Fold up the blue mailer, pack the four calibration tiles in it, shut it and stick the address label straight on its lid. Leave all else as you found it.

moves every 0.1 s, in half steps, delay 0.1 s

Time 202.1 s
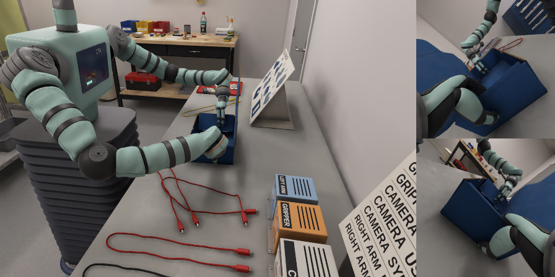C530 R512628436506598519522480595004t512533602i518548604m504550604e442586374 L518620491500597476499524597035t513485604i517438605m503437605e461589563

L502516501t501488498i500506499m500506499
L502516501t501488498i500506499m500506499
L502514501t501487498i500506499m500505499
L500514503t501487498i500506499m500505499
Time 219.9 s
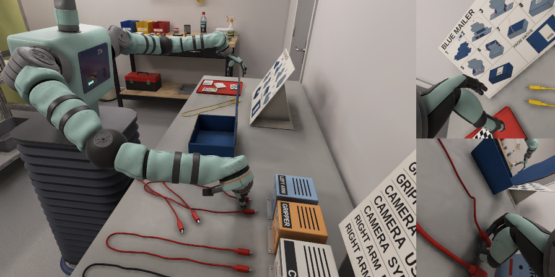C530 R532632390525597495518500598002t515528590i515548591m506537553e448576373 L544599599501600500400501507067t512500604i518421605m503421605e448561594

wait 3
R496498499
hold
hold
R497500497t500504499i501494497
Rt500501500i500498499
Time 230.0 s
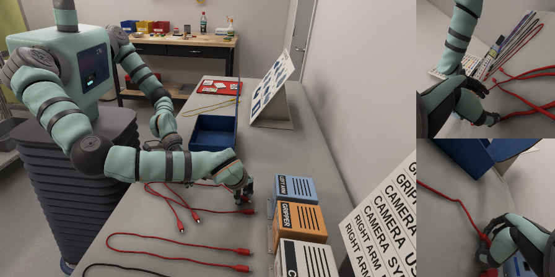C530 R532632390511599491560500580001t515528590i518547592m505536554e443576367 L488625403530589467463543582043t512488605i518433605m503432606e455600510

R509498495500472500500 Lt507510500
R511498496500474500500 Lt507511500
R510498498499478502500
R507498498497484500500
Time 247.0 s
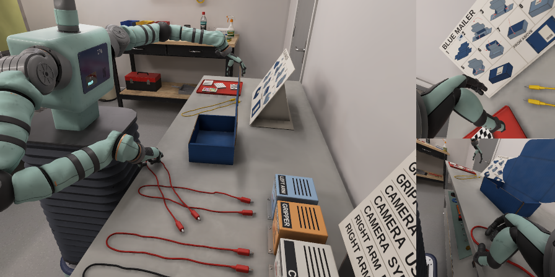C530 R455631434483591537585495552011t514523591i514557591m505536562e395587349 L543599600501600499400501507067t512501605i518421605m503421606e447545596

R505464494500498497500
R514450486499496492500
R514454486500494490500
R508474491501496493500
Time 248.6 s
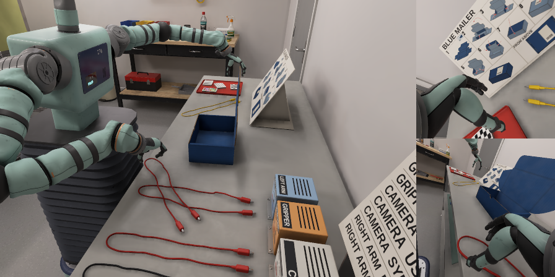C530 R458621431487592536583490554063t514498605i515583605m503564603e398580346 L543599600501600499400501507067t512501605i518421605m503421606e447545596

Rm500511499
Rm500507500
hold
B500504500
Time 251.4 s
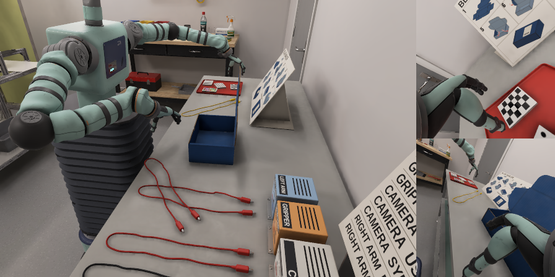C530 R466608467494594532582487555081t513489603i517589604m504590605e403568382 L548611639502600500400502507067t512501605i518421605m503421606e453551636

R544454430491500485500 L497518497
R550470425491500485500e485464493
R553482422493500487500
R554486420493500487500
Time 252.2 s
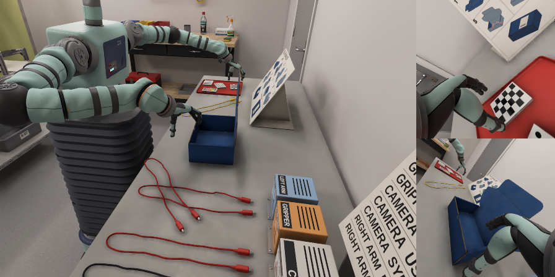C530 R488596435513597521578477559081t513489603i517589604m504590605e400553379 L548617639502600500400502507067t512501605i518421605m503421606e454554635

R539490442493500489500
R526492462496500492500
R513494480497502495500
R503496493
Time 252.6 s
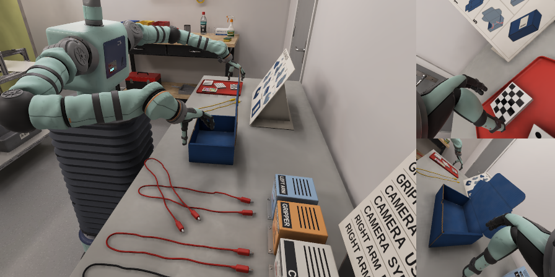C530 R498594422519596518575474560081t513489603i517589604m504590605e403557380 L548617639502600500400502507067t512501605i518421605m503421606e454554635

R498498499
hold
hold
hold
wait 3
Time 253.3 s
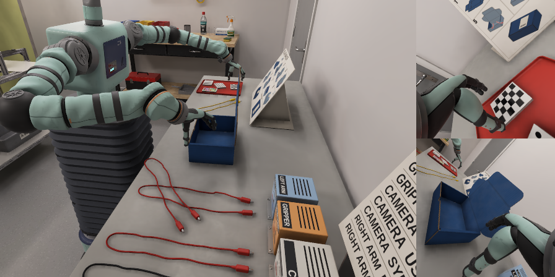C530 R499594421520597516576474560081t513489603i517589604m504590605e403557380 L548617639502600500400502507067t512501605i518421605m503421606e454554635

hold
L508498491499500494500
R497498500 L518502481499498489500
L527506473499498482500
L531512468499498479500
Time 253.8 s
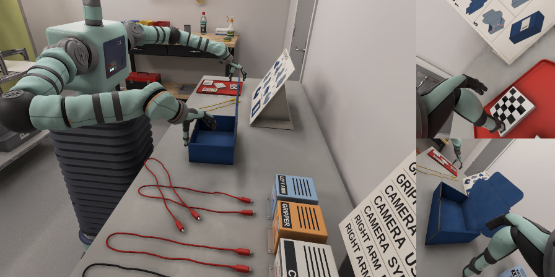C530 R498594421520597516576474560081t513489603i517589604m504590605e403557380 L551618636507600499400507506067t512501605i518421605m503421606e455555634

R497496500 L522518479498500486500
L509520489499500494500
L501518496
L497514500
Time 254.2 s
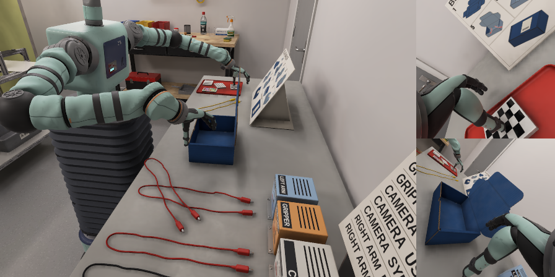C530 R498594421520597516576474560081t513489603i517589604m504590605e403557380 L556623632516599499401516506067t512501605i518421605m503421606e457559632

L493506502
L487504500t500499500
L483504502t500500499
L480504502
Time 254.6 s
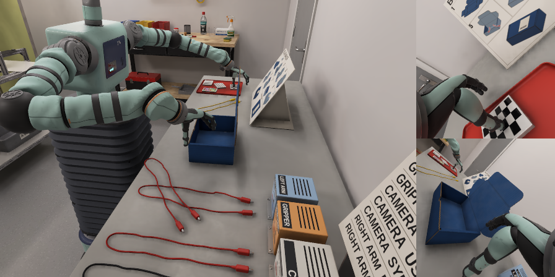C530 R498594421520596516576474560081t513489603i517589604m504590605e403557380 L555624632516599499401516505065t512499605i518421605m503421606e456560632

L483504502t500503499
L487500503
L493492502t500505500
L493482499
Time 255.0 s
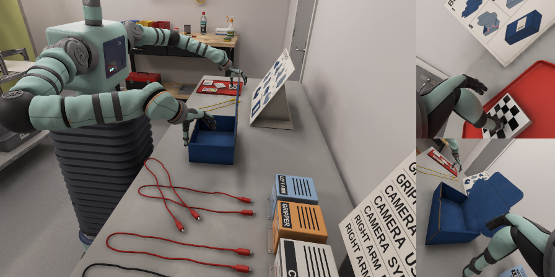C530 R498594421520597516576474560081t513489603i517589604m504590605e403557380 L552624632515599499401515505066t513499604i518421605m503421606e454559634

L483474499t500501500
L473472501t500499500
L479480501
L490490500
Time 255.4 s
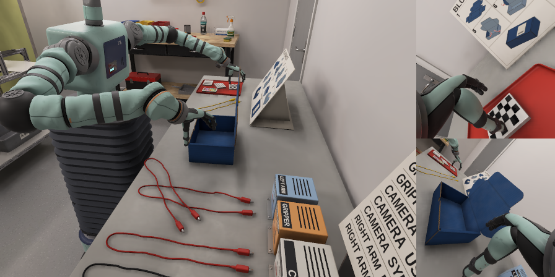C530 R498594421520597516576474560081t513489603i517589604m504590605e403557380 L549619633516599499401516505068t513501604i518421605m503421606e450554637

hold
L498498499
hold
hold
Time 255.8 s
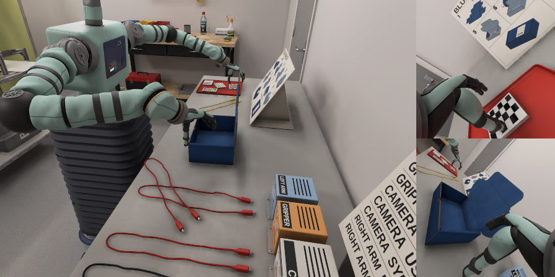C530 R499594421520597516576474560081t513489603i517589604m504590605e403557380 L548619632516599499401516505067t513501604i518421605m503421606e450554638

hold
L497496500
hold
Le497522500
Le490542500
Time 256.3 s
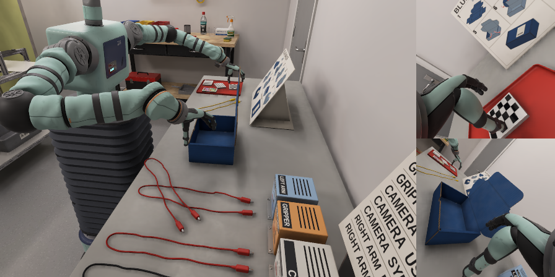C530 R498594421520597516576474560081t513489603i517589604m504590605e403557380 L548619633516599499401516506067t513501604i518421605m503421606e450553638

Le487552497
Le489554494
Le490558490
L498498499e494560485
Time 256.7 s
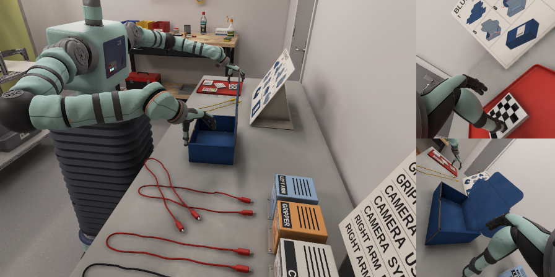C530 R498594421520597516576474560081t513489603i517589604m504590605e403557380 L548619632516599499401516506067t513501604i518421605m503421606e447563637

Le496562479
Le499564473
Le502562468
Le506562461
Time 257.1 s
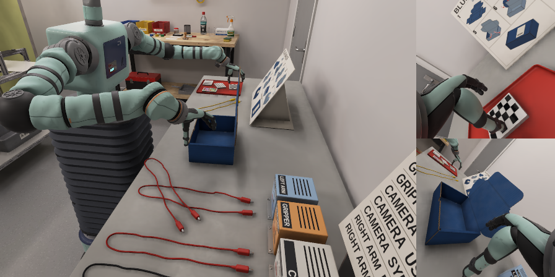C530 R498594421520597516576474560081t513489603i517589604m504590605e403557380 L548619632516599499401516506067t513501604i518421605m503421606e445576633

L497496500e508546465
Le507520482
hold
hold
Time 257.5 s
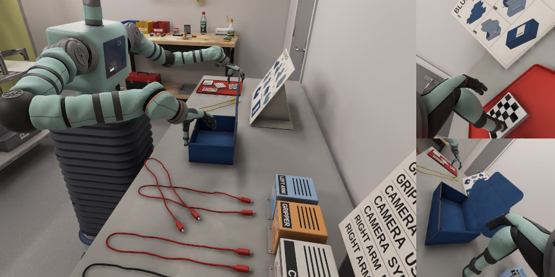C530 R498594421520597516576474560081t513489603i517589604m504590605e403557380 L548619633516599499401516506067t513501604i518421605m503421606e446586627

hold
L498494499
L497490500
L487482507
L473478514
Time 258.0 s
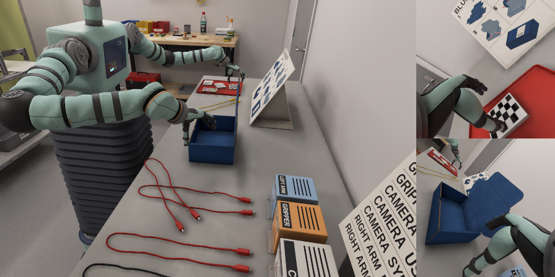C530 R498594421520597516576474560081t513489603i517589604m504590605e403557380 L548618633516599499401516505067t513501604i518421605m503421606e446586628

L449488528
L428500542
L419508550
L419510550
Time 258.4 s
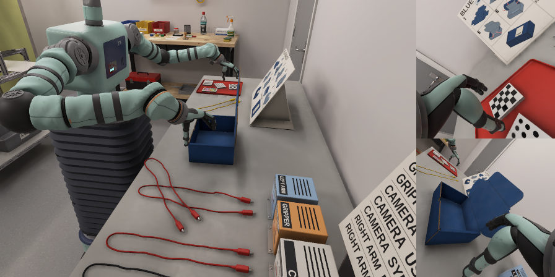C530 R498594421520597516576474560081t513489603i517589604m504590605e403557380 L538616638516599499401516505067t513501604i518421605m503421606e436585633

L420508548
L424510544
L446520531
L472528516502500501500
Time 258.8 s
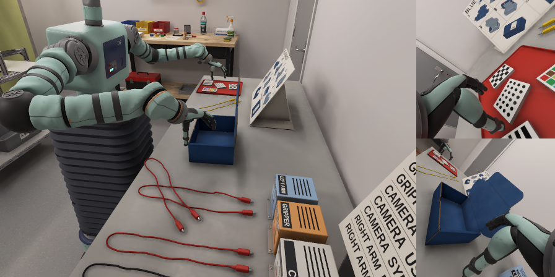C530 R498594421520597516576474560081t513489603i517589604m504590605e403557380 L521619649516599499401516506067t513501604i518421605m503421606e420584639

L489524504
L497516500
L501508498
L505504497
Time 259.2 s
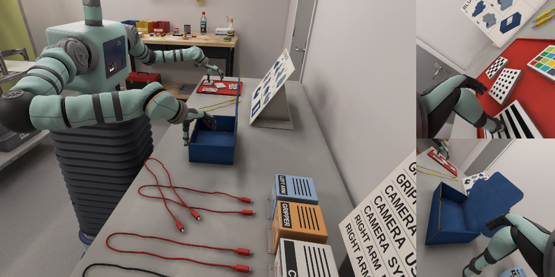C530 R498594421520597516576474560081t513489603i517589604m504590605e403557380 L518624651516599500401516506068t513501604i518421605m503421606e417586638

L511504496
L515504494t501497501e515512491
L512504494t502496501
L508502496
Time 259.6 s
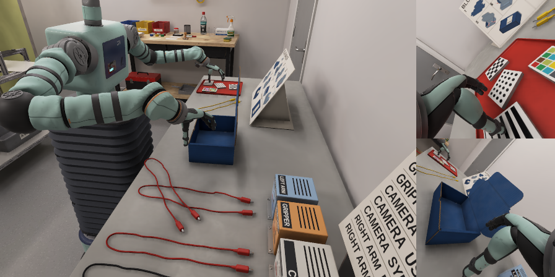C530 R498594421520597516576474560081t513489603i517589604m504590605e403557380 L519624650515599500401515506070t511504604i518421605m503421606e419587637

L504494498t503493501
L500484497i500502500m500502500
L493474489500500500500t501494500i500504500m500505500
L488472477499500504500t500495500i500504500
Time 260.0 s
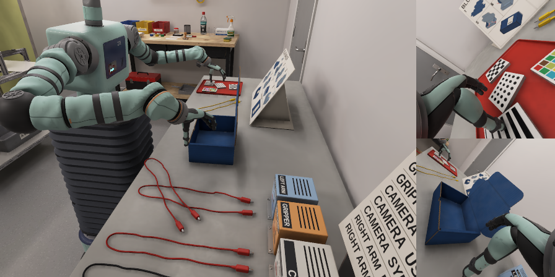C530 R499594421520597516576474560081t513489603i517589604m504590605e403557380 L521623649515599500401515506065t513499605i518422605m503421606e420586637

L480480451499500507500t499496500i500504500m500505500
L472492426501500508500t499496500i500504500m500505500
L467498417500502510500t499500500i501500500m500500499
L467502417500502510500t500495500i500503500m500501500e486504499
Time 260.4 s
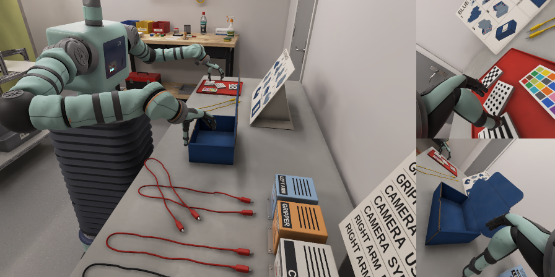C530 R498594421520597516576474560081t513489603i517589604m504590605e403557380 L517619639510599500401510506054t513494605i517427605m503427606e417584639

L468502418500500510500t500499500i500502500m500501500e493506497
L470504422498500512500t500496500i500503500m500502500e500506497
L479516447t501490499i500507499m500505499
L489526476t500500499i500501500m500501500
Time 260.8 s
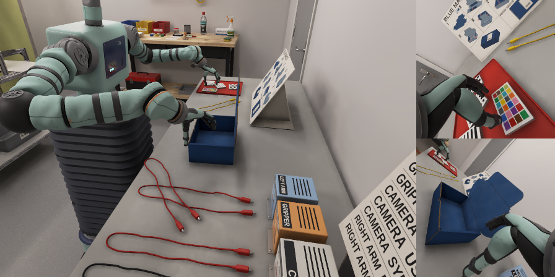C530 R498594421520597516576474560081t513489603i517589604m504590605e403557380 L510620621503600501400503506050t513492605i518429605m503429605e414585639

L495518493499502502500t500503500i500499500
hold
hold
hold
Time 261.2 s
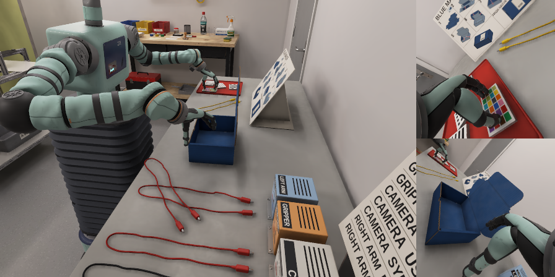C530 R498594421520597516576474560081t513489603i517589604m504590605e403557380 L509624618501600500400501506048t513491604i518431605m503430605e414587638

hold
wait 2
L500498503
hold
hold
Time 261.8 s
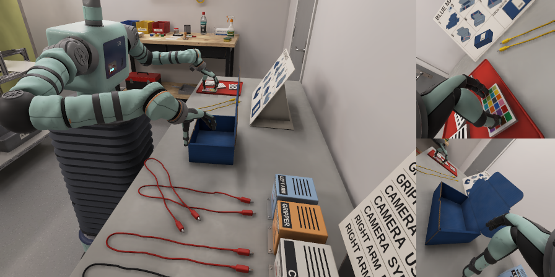C530 R498594421520597516576474560081t513489603i517589604m504590605e403557380 L509624619501600500400501507049t513492604i518430605m503430605e414587638

hold
L497504500
L497508500
L499506504500504500500
L498506512501510498500
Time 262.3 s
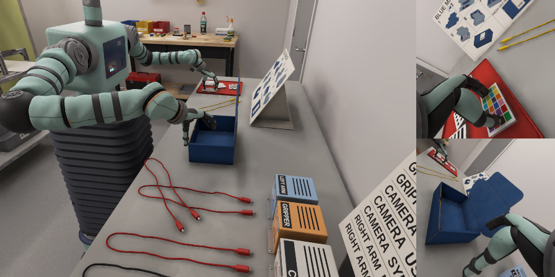C530 R498594421520597516576474560081t513489603i517589604m504590605e403557380 L509625619501600500400501507049t513492604i518430605m503430605e414587638

L499504517501524498500
L499506520500540500500
L501506518500552500500t497499500e511486506
L500506516500560500500t496499500e520494501
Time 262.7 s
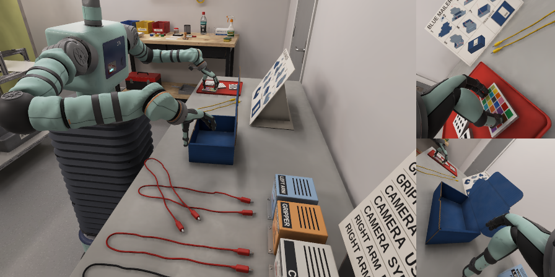C530 R498594421520596517576474560081t513489603i517589604m504590605e403557380 L509625621501600500404501529049t516492604i518430605m503430605e414584639

L498504512498564499500t495499500e528498497
L499504507498564499500t494499500
L499504504501558498500
L497504503501550498500
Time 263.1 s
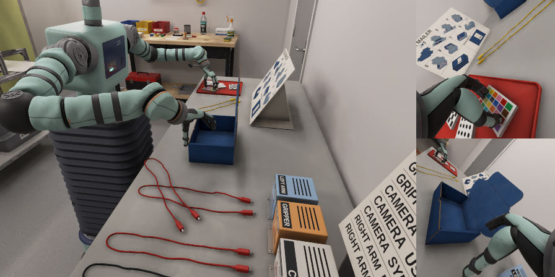C530 R498594421520596516576474560081t513489603i517589604m504590605e403557380 L509625623501600500427501569049t514491604i518430605m503430605e420582639

L497504503498534499500t495500500
L499504504498518499500t495500500m500499500
L497496503
L499486502500500500500t497503500i500497500m500497500
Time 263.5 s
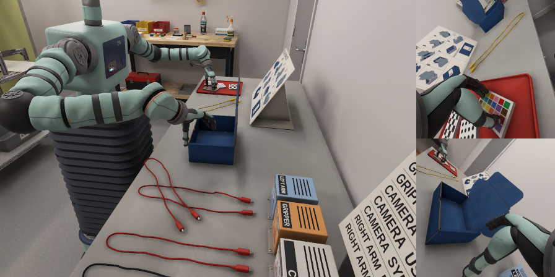C530 R498594421520596516576474560081t513489603i517589604m504590605e403557380 L509625623501600500443501582049t511491604i518430605m503430605e426582639

L505472504500492500500t500508500i500493500m500493500
L512466504498482499500t503507500m500494500
L531474509498468499500
L551486516500456500500t503502500
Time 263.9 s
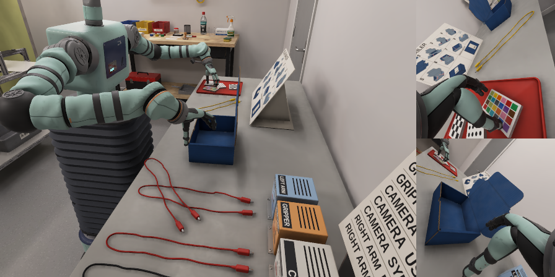C530 R498594421520597516576474560081t513489603i517589604m504590605e403557380 L512620624501600499435501576061t511498605i518424605m503424605e426579640

L566492520500452500500
L573494521500452497500
L573492521500450497500
L571492521501450498500
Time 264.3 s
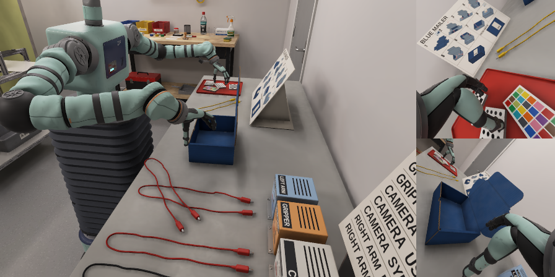C530 R499594421520597516576474560081t513489603i517589604m504590605e403557380 L526619628501600499413501549063t513499605i518423605m503423605e433578638

L571492521501452498500
L569492520501454498500
L554492515503464497500
L535494510503476497500
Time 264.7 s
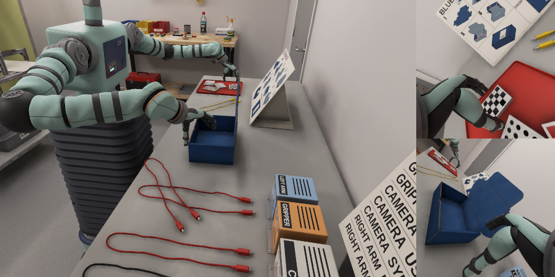C530 R498594421520597516576474560081t513489603i517589604m504590605e403557380 L542618633501600499401501516063t513499605i518423605m503423605e445577633

L518496507501486498500
L506496502
L500496500
hold
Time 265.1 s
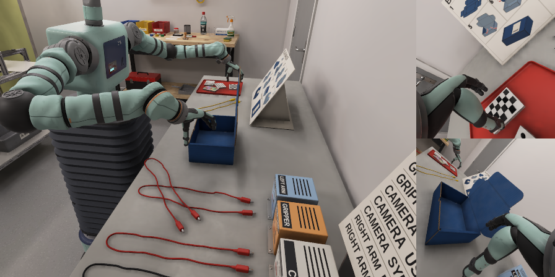C530 R498594421520597516576474560081t513489603i517589604m504590605e403557380 L546618634502600500400502508063t513499605i518423605m503423605e449577631

hold
L498516499
L498534499
L500534500
L498528499
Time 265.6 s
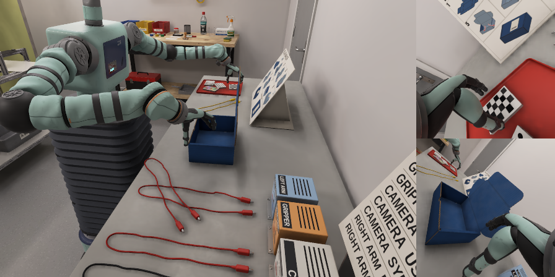C530 R498594421520597516576474560081t513489603i517589604m504590605e403557380 L546622634502600500400502508063t513499605i518423605m503423605e449578630

L496522499
L494516501
hold
L497500500
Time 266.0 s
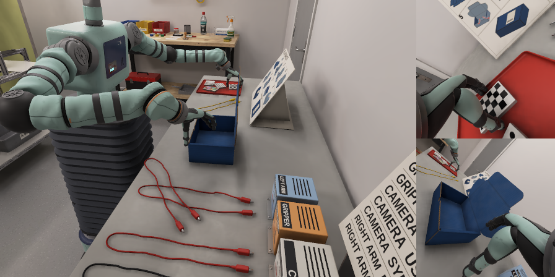C530 R498594421520597516576474560081t513489603i517589604m504590605e403557380 L546627634502600500400502508063t513499605i518423605m503423605e449581629

hold
Lt500495500i500505500m500505500
Lt500490500
Li500505500m500505500
Lt500495500i500505500m500505500
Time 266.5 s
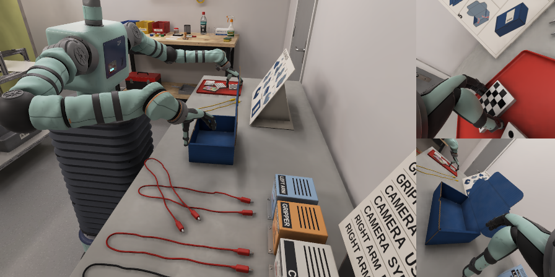C530 R498594421520597516576474560081t513489603i517589604m504590605e403557380 L545628634502600500400502508058t513497605i518427605m503426605e449581629

Lt500501500i500501500m500502500
Lt500493500i500505500m500502500
Lt501484499i500509500m500504500
Lt501477497i500513499m500506499
hold
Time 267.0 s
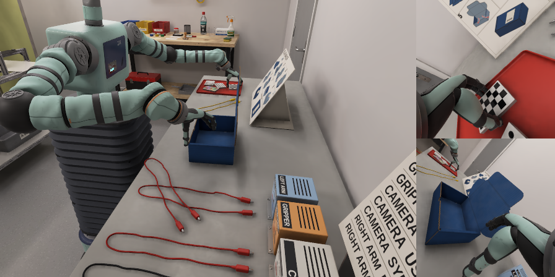C530 R498594421520597516576474560081t513489603i517589604m504590605e403557380 L545627634502600500400502508052t513494604i518430605m503429605e449581629

Lt501477497i499514499m500508499
Li499514498
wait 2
L497480500
L493462502
L472458509501488498500
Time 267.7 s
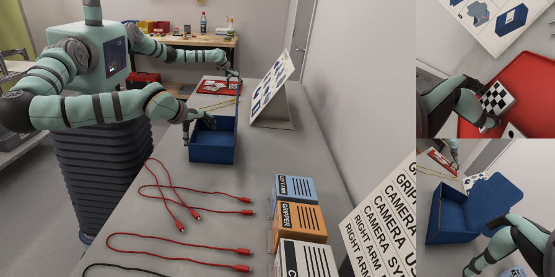C530 R498594421520597516576474560081t513489603i517589604m504590605e403557380 L545626634501600500400501508051t513493604i517430605m503429605e449580629

L446464516500476500500e443492536
L425478519498468499500
L418492522498464499500
L434498519500470500500
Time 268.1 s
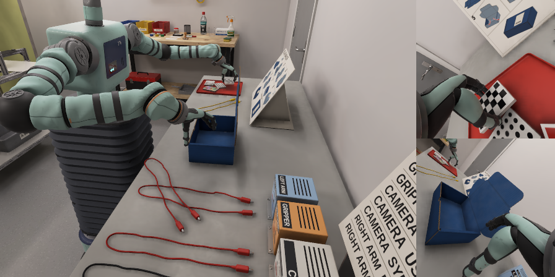C530 R498594421520597516576474560081t513489603i517589604m504590605e403557380 L535620637502600501400502492051t513493604i517430605m503429605e437578637

L456500513499480502500
L478500505499490502500
L490498502
hold
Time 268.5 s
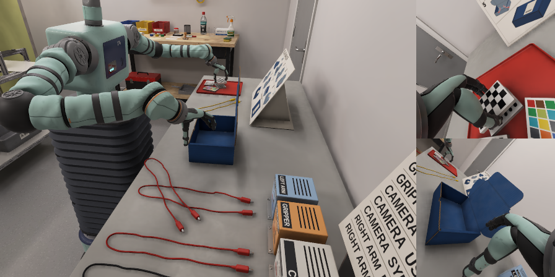C530 R498594421520597516576474560081t513489603i517589604m504590605e403557380 L525620640502600501403502476051t513493604i517430605m503429605e428576641

hold
hold
hold
L498512499500498500500
L498526499t501483498i500510499m500506499
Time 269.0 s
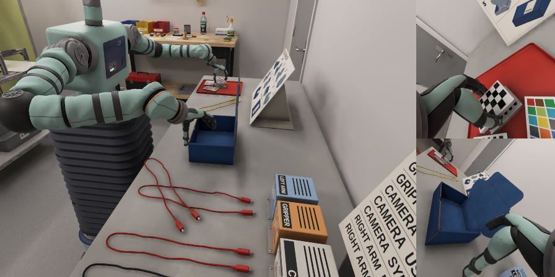C530 R498594421520597516576474560081t513489603i517589604m504590605e403557380 L525620640502600501403502476051t513493604i517430605m503429605e427576641

L498522499t500494500i500503500m500502500
L498510499t500501500i500499500m500499500
Lt500501500i500499500m500499500
L497500500t500502500i500498500m500498500
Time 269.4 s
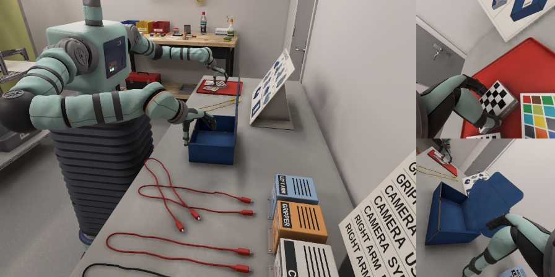C530 R498594421520597516576474560081t513489603i517589604m504590605e403557380 L525625640502600501403502475053t512494604i518429605m503429606e428579640

L497508500t500502500i500498500m500498500
L498516499t500505500i500494500m500494500
L498510499t500505500i500494500m500494500
hold
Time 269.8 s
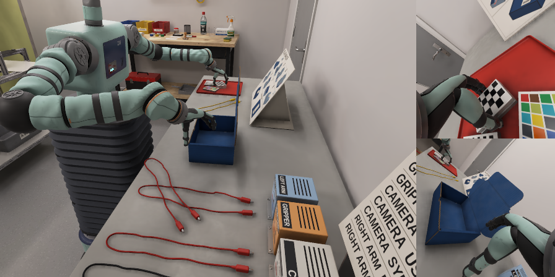C530 R498594421520597516576474560081t513489603i517589604m504590605e403557380 L525627639502600501403502475059t512497604i518426605m503426606e428580639

hold
Lt500494500i500507500m500506500
Lt500488500i500512500m500512500
Lt501494500i500503500m500501499
